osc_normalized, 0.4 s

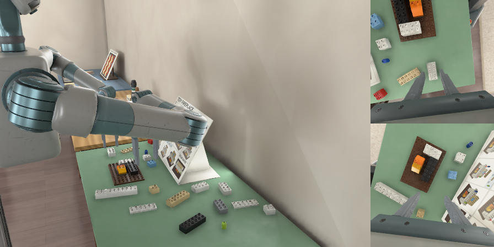R 479 118 90, 1 1 -100, 99 13 1, 80. L 419 428 53, 0 0 -100, -98 18 0, 47. Base. Camera 19 -995 675, 47 81 -34, 86 -50 0

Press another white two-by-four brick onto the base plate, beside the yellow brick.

[0.201, -0.496, 0.114, -0.008, 0.001, 0.445, -0.25, 0.000, 0.000, 0.000, 0.000, 0.000, 0.000, 0.26, 0.000, 0.000, 0.000]
